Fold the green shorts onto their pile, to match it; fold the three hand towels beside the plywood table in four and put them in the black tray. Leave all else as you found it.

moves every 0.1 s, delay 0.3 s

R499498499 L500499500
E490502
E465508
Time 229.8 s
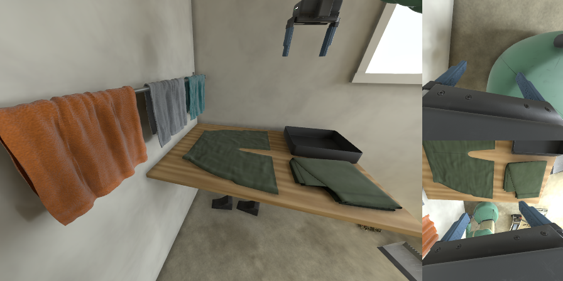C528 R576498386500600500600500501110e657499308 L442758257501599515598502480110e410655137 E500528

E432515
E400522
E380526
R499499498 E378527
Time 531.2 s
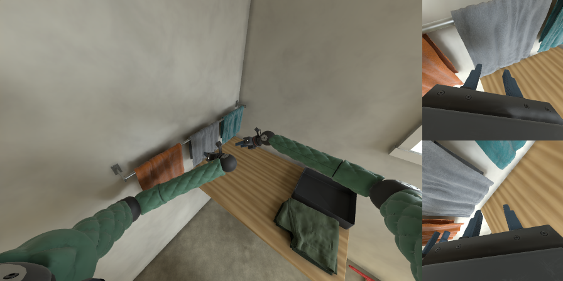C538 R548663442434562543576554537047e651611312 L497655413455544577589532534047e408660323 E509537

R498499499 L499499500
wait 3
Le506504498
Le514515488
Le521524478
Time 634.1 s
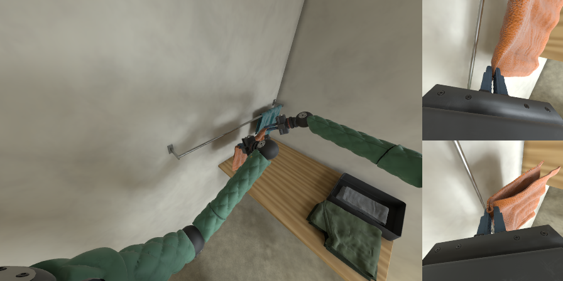C538 R588633446423552537536583457008e666590304 L542637406463555575536583457006e477675300 E509537

R509527505498500498500 L507524504498500498500e499497507
R508527505498500498500 L506525504498500498500e501498504
R506525505498500498500 L506523504498500498500
R506524504498501498500e483511515 L505521503
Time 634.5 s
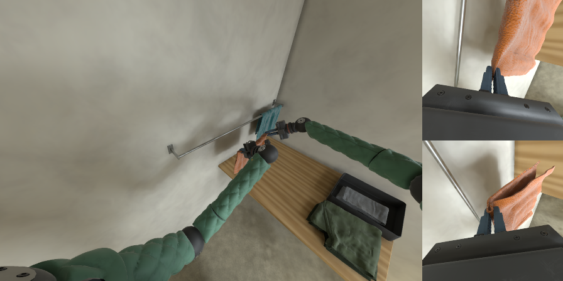C538 R593646449425555536538581455008e662595306 L546648409465558574538581455006e477676300 E509537

R505523503499500498500e482511515 L505521502499500498500
R505520502499500498500e482512515 L504520501498500498500
R504520502e482513514 L503518501e499496507
R503518502499500499500 L502516502499501499500e498496510
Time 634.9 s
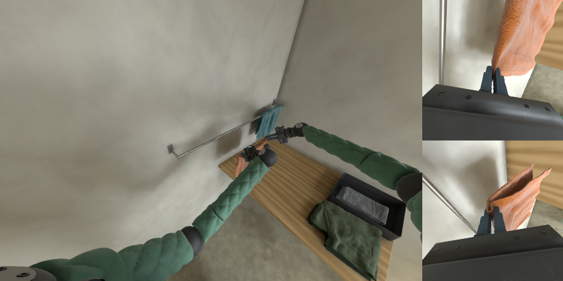C538 R596656451426558534539579452008e659597308 L548657411466560572540579453006e477676298 E509537

R501516502499500498500 L501514502499501499500e501497506
R501508501 L500509500499500499500
R500501499
hold
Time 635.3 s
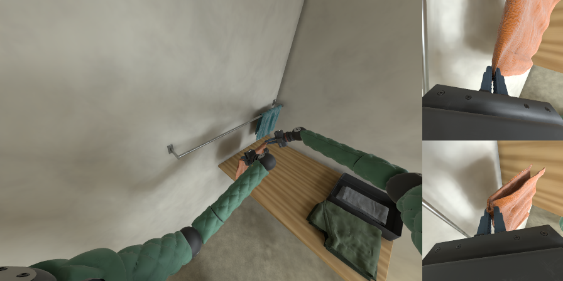C538 R598667452427560533541577451008e655601312 L550667412467562571541577451006e475677298 E509537

hold
L499498499
hold
R498498500 L498498500
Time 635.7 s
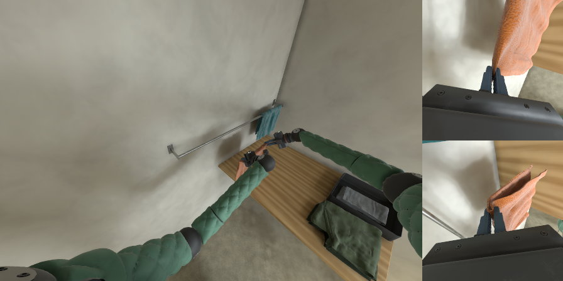C538 R599668453428561533542577451008e655601311 L551669412467563571541577451006e476677298 E509537

R497497500 L497498500
hold
L498498499
R499498498
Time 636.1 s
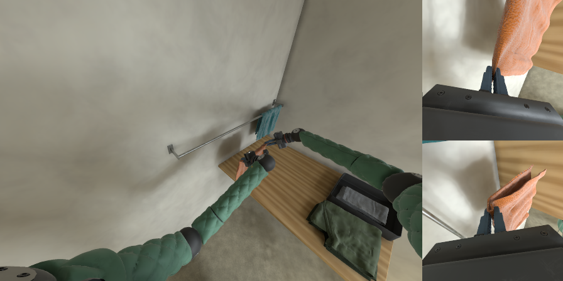C538 R599668453428561533542577451008e655601312 L551669412467563571541577451006e475677298 E509537

hold
hold
hold
hold
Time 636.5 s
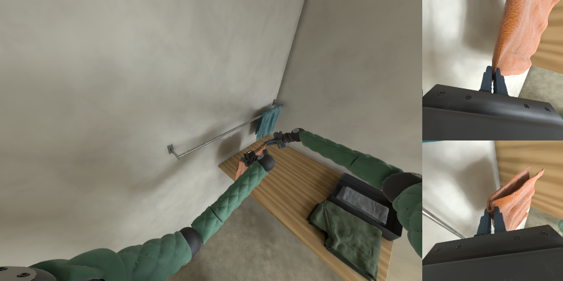C538 R598668453428561533542577451008e655601312 L550668412467563571541577451006e475677298 E509537

hold
hold
R499504499 L499505499499500499500
R499511498499500500500 L499512498
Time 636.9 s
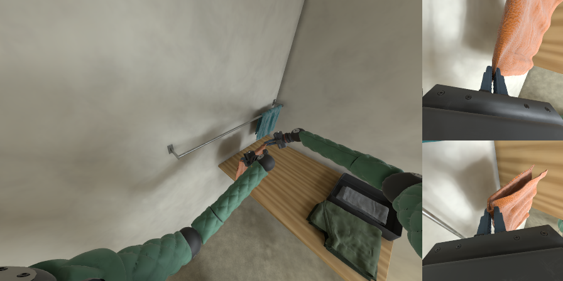C538 R598668453428561533542577451008e655602312 L550669413467563571541577451006e475677298 E509537

R500516497 L500516497499500499500
R500516497499500499500 L501517497499500499500
R502517496499500498500 L502518496499500499500
R503517494 L503518494499500498500
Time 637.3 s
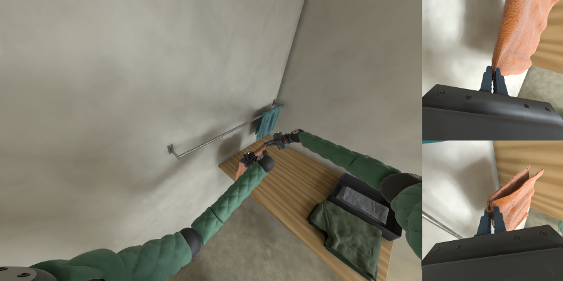C538 R599672453428561533542576450008e653604312 L550672412468563570542576450006e475678296 E509537

R504517492499500499500 L504517492
R505515490499500499500 L505515491499500499500
R509513487499500499500e494507502 L509514487e501497506
R513513483 L512513483499500499500e497496511
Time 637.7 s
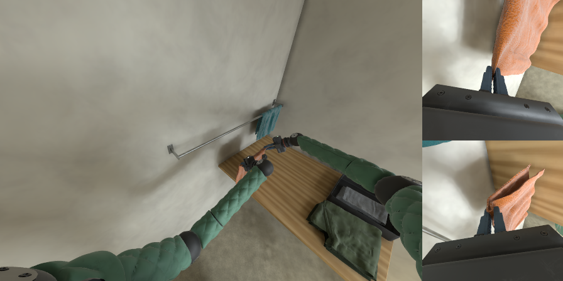C538 R600679451428562532543575450008e652607312 L552680411469565569543575450006e475679294 E509537

R516512479 L515512479e502497506
R516512477499500499500 L517512477e506497503
R518512476 L518513476499500499500e505496505
R516513477 L516514478e506496504
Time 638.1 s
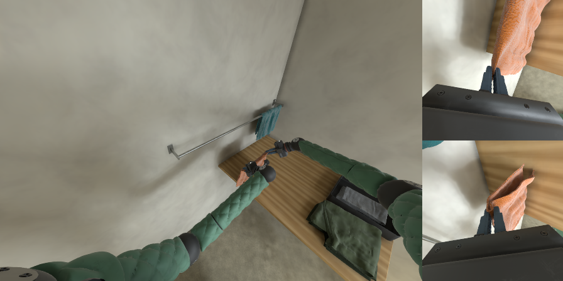C538 R604686447429563531543574449008e654608309 L556686406469565569544574449006e474680294 E509537

R515517479 L515518480498500499500e509498498
R513518481 L514519481e508498500
R513520482499500499500 L512520482e507498501
R514522481 L513522482e506497503
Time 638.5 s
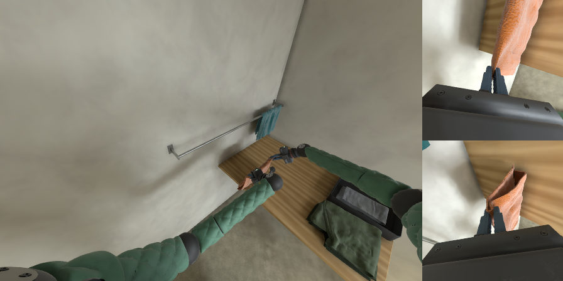C538 R611693437430564531544573448008e660610302 L563693397469566568544574449006e474680294 E509537

R513522482 L513522481499501499500e506495505
R512522482 L512521483e507495505
R512520482500500499500 L513521482499500499500e510495504
R512520482499500499500 L513521482e511495504
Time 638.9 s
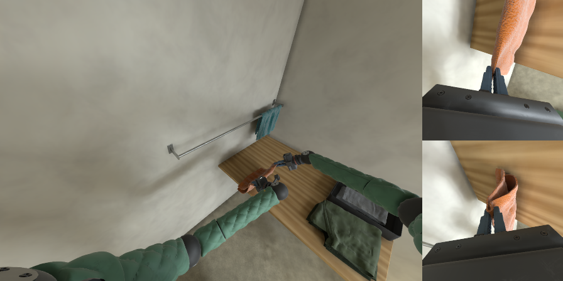C538 R618701430430565530544573447008e662614297 L570702390470567568544573448006e475680293 E509537

R514519483 L513520482499500499500e510494506
R513520483 L512520483e510493508
R512519483500500499500 L512519484499500499500e512494505
R511517484 L512518484e513493506
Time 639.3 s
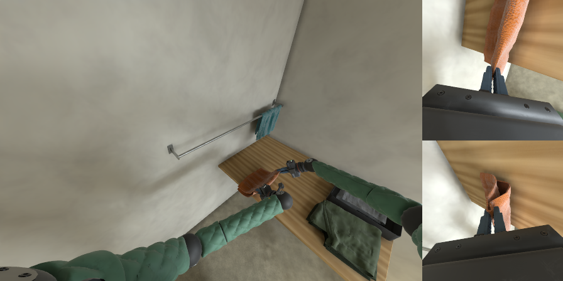C538 R624713422430565529545572447008e663618292 L576713382470568567545572447006e476679294 E509537

R511516484499500499500 L511516484499500499500e512492509
R511514485 L511514485e511490512
R510513485 L511513485499500499500e512490511
R509511485 L510511486499500499500e514492506
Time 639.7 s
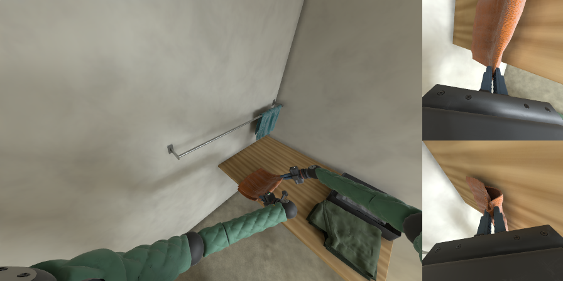C538 R630721416431566529545571447008e663622288 L582722375470568567545572447006e479677296 E509537

R509508486 L509509486e514492505
R509506486 L509507487e514490508
R508505488 L508505489e514490509
R507504490 L506504490e513492506
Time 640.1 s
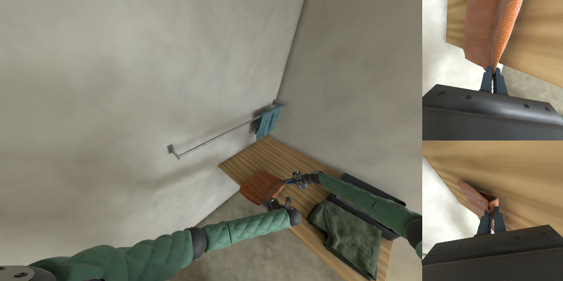C538 R635728410431566529545571446008e664624285 L587728369471569566546571446006e481675299 E509537

R504501494 L503502493e511494503
hold
hold
hold
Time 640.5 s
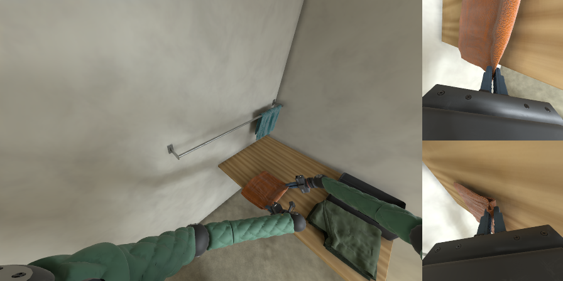C538 R638731406431566529545571446008e665624283 L590731365471569566546571446006e483673302 E509537

hold
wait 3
R499498499500500500496 L499499499500500499510
R499498499500500500497 L499499499500500500503
R499497498500500499510 L499498499500500500512
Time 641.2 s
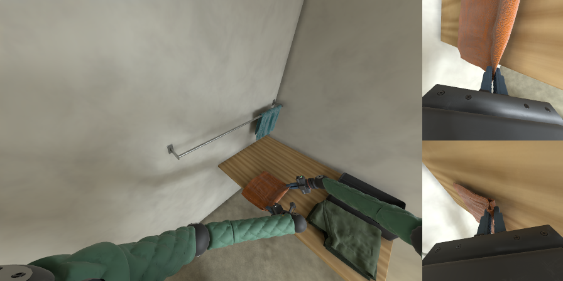C538 R638731406431566529545571446008e665625283 L590731365471569566546571446006e483673302 E509537

hold
R500497498500500500508 L500498498500500500518
R501497496 L501498496
R503497494500500500506 L504497494500500500505e510493504
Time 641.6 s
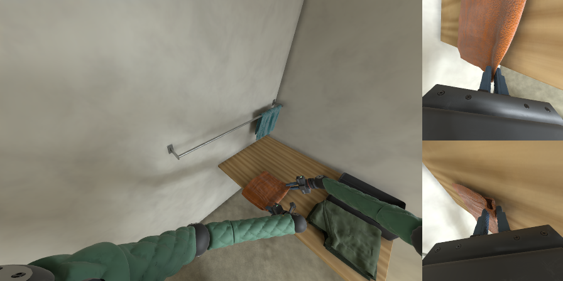C538 R639730405431567529546571446018e665624282 L591731365471569566546571446008e484673302 E509537

R507496490 L507496490e513490509
R510495485500500500505 L511494486500500500505e516487510
R512490483 L512491483e516486511
R511484484500500500505 L510485485500500500506e515488509
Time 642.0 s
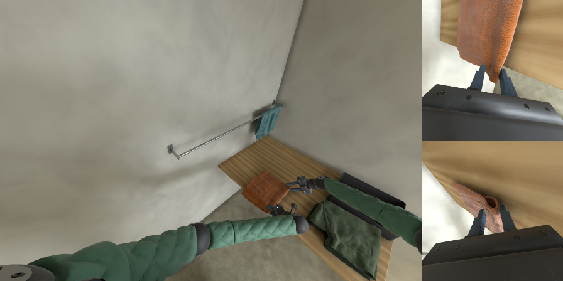C538 R641730403431566529546571446032e667624280 L593730363471569566546571446031e485671303 E509537

R507477490 L506478490e510491506
R502472496500500500505 L501473496500500500505
R498467500 L498468500
R496465500500500500503 L497466501500500500503
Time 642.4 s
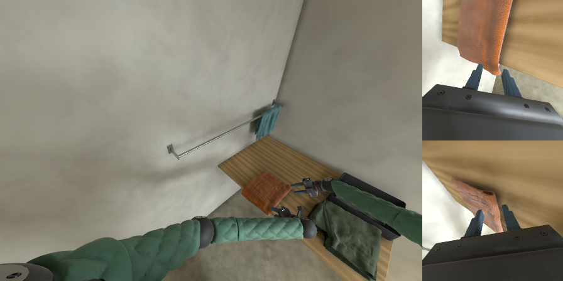C537 R645725397431566529545571446042e672619274 L597725357471569566545571446042e487668307 E509537

R497465501 L497465501
R498468501e504488504 L497468501
R498478500 L498478501
R498488500 L499489501
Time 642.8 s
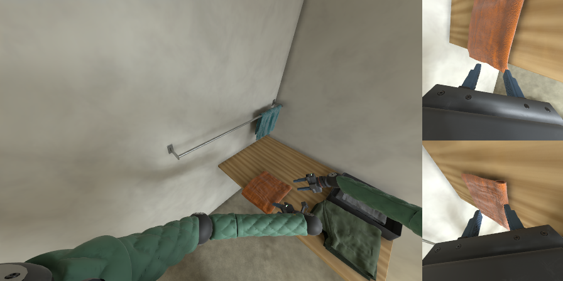C537 R645711398431566529545571446050e677612270 L597711357471569566545571446050e486666311 E509537

hold
hold
R499498498500500499500 L498498499500500499500
R495498493502499497500 L495498499501499497500
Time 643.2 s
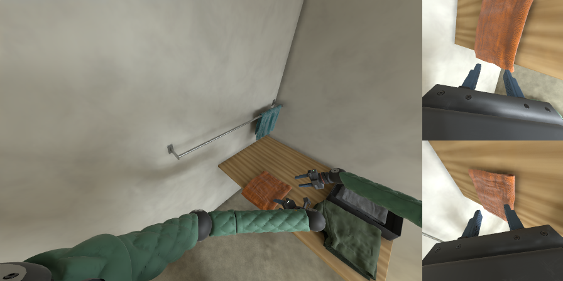C537 R644706398431566529545571446050e679608270 L596706358471569566545571446050e485665313 E509537

R491498487504499495500 L491499500501498495500
R488499483505499493500 L488499500501497493500e491503501
R487499482505499492503 L487498500502497492500
R486499482505499492500 L487499501502497492500
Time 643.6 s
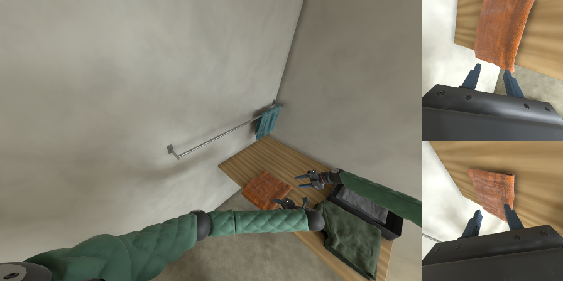C538 R643706396433568530548570448050e680607266 L595706358473570566549569447050e483667312 E509537

R485499480506499491500 L486500502502497491503
R485500479506499490500 L485500501502496490500
R484499478507499490500 L484500501503496490500
R482499478507498489500 L483500501503496489500
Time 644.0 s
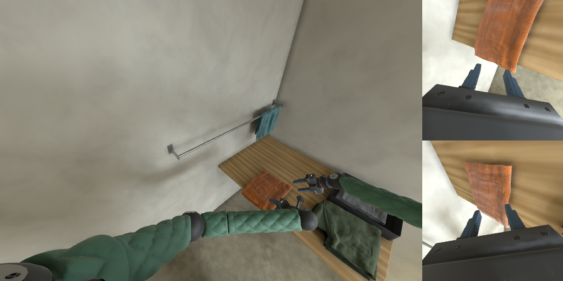C537 R638706389440572534556568453053e684604261 L590706359478571567558565451050e477669312 E509537

R482500478507498488500e505488494 L483500501503496488500
R481501477508499488500e504489496 L483500501503495488500
R482500477508499488503e504489495 L482500503503495488500
R482500479507498489500 L484501502502496489500
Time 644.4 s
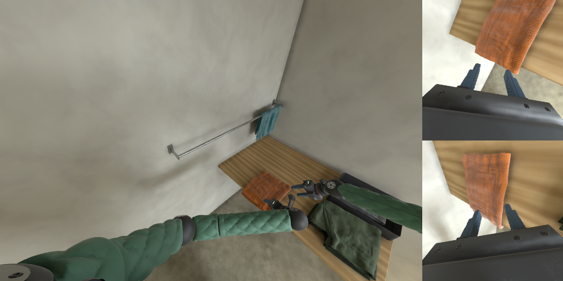C537 R632707380451577541567563462053e688598254 L584707359485571569570557457053e467673310 E509537

R483500482507498489500 L485501502502496490500
R484501482507499490500 L487500502503496490503
R484501482507499490500 L487501502503496489500e484504496
R484500482507498489500 L487500502503496489504
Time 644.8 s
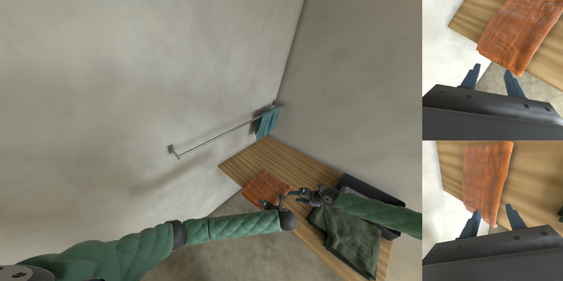C537 R625708372463579549578555470056e691592251 L578707361492571570581545464053e458677307 E509537

R483500482508498487500 L485501503503496488500
R481501481509498486500 L484502504503495486500
R480501481510498485500 L483502505503495485500
R481500482511498485503 L484501506503494485500
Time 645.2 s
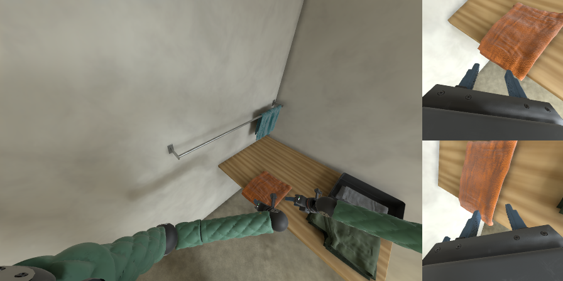C537 R618709364476578558587543478056e690598243 L572708362500568573591531471057e447680303 E509537

R483501484511499485500 L486502506504494485503
R483502484510499485500 L487503507504494485500e485504491
R485501486510498484500 L488503508503495485500
R486500487511498484500 L490502508502495484500
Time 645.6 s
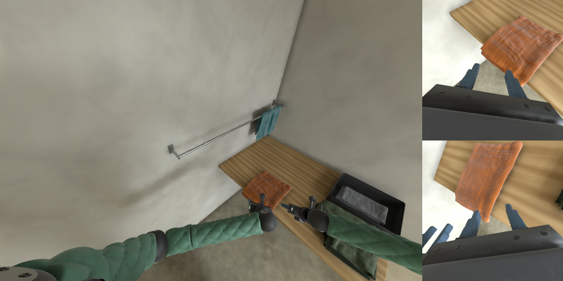C537 R611710356491572569595526485056e689607237 L566710365508563577597511481060e438683297 E509537

R486501488510498484500 L490503508500496484500
R486501488508498484503 L491504508497498484503
R487502490503497483500 L492506508494499484500e487500497
R488505491499497482500 L493507508493499485500e487499498
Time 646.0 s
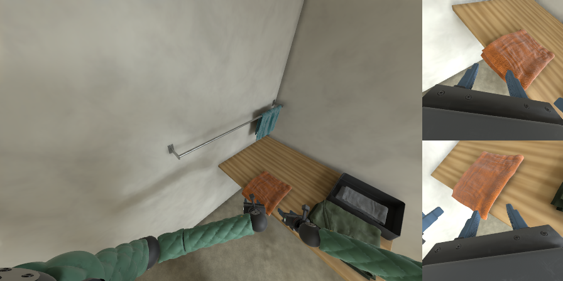C537 R606711351504562578599506491059e686616235 L562711369516559579599489488060e431685292 E509537

R488506492496498482500 L493507508493499485500e488500497
R487508492495498482503 L493508507493500485503e488500495
R487508493496498482500 L493509507494500484500e487500494
R486509494496497482500 L494509506494500484500
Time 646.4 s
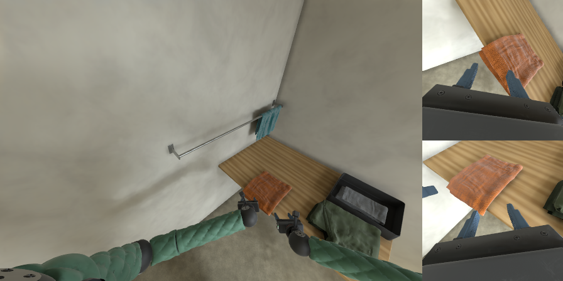C537 R602713347514558580598484494062e683621236 L560714372527561575595469491063e426685290 E509537

R487509496496498483500 L494509506494500485500
R487510497496498483503 L493510506493499485500
R487511498496498483500 L494510506494499486500
R486511499496498484500 L494510506494500486504
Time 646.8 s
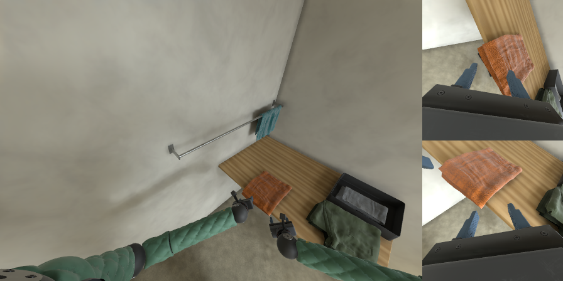C537 R596717345528557577589455500065e676631243 L557719376542559569583445496066e418686286 E509537

R487511500496498484500e482519520 L495511506494500486500e492498501
R487511501496498484503 L494511506494500486500
R488512502496498485500 L495511505494500487500
R488512502496498486500 L495510504495500488500
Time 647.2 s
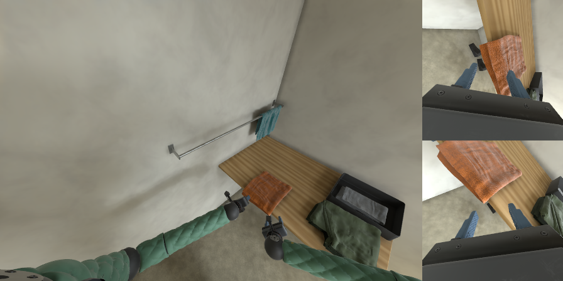C537 R591723344539553575576435506068e669640250 L555724378554555564570429503070e415686283 E509537

R488511503497498486500 L496510504495499488500
R489511504497498486500 L495510505495499488500
R490511504497498487500 L496509504495500488503
R490511505497498488503e482512518 L496509504496500489500
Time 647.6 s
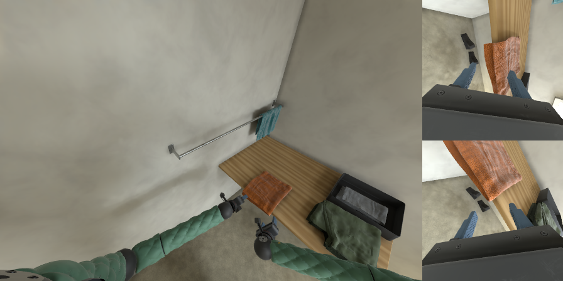C537 R587728345547549574562422512071e664646254 L553729380562550560558419508070e413686281 E509537

R491510505497499488500e483510518 L496509504496500490500
R491510505497499489500 L496509503496500490500
R492508505497499490500 L496508503496499491500
R494507505498499491500 L497507502496499492500
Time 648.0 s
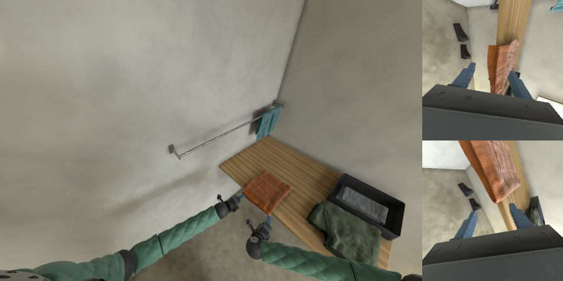C537 R583733348553542573546413516072e656652260 L552733382569543558543411514073e412686281 E509537

R494506505498498491500 L497506502497500493500
R495507504498498492500 L497505502497500493500
R496504503499499495500 L498503501498500495500
R498501501
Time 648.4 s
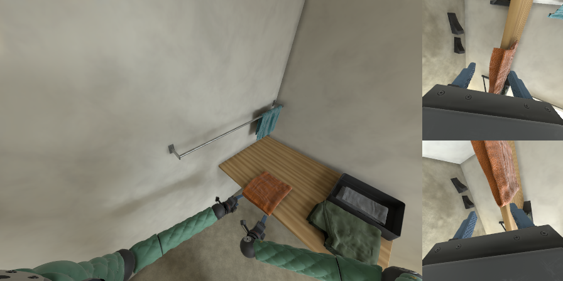C537 R580737350558535573531407521074e649657266 L551738384575536556530407521073e411685282 E509537

L499499499
hold
L499499499
hold
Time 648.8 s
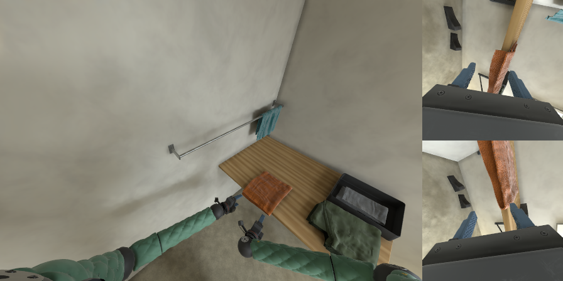C537 R579739351559534573526406522074e647658267 L551739384576534555526406522073e411685282 E509537

hold
R499499499 L500499499
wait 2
L499499499
hold
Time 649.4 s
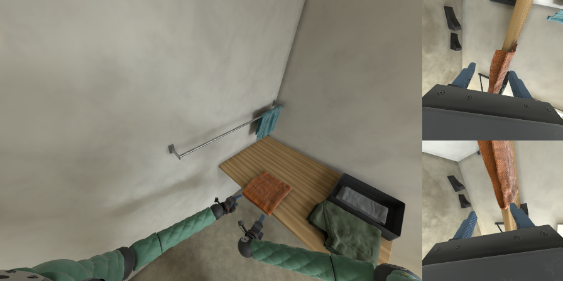C537 R579739351559534573526406522074e647658267 L551739384576534555526406522073e411685282 E509537

R503499503 L502499502
R512498512 L512498513
R520496519e507490509 L520498522
R523496521 L523497525
R522496520500500500496 L522498522500500500497
